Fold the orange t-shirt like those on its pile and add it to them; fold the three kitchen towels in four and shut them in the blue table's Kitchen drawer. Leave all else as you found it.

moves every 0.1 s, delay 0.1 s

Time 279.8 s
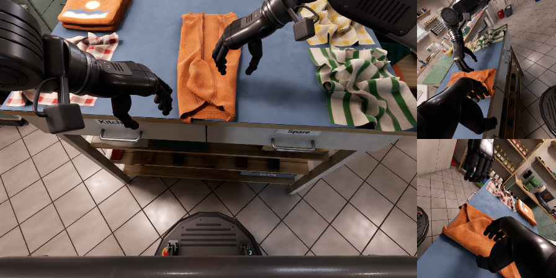C562 R515591344500600502400500508047t515516624i521578625m504578625r487578622l472581609e601549298 L469583306500600500418500443050t515486624i522420625m504421626r487421622l472419610e373544274 E500556

R495511493498495500500
R497512496
R499513498
R501514498e501504499
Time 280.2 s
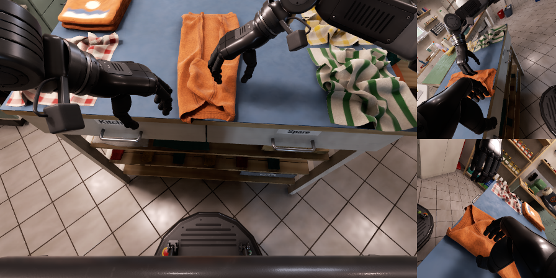C562 R514596342500600500400500504047t515516624i521578625m504578625r487578622l472581609e600552299 L469583306500600500418500443050t515486624i522420625m504421626r487421622l472419610e373544274 E500556

R501514498
R501514498
R500513499
R501509499
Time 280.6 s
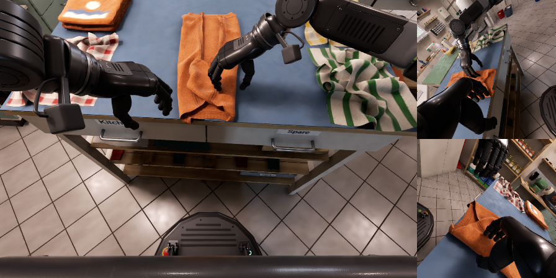C562 R514602342500600500400500504047t515516624i521578625m504578625r487578622l472581609e600554299 L469583306500600500418500443050t515486624i522420625m504421626r487421622l472419610e373544274 E500556

R501506499
hold
hold
R500499499
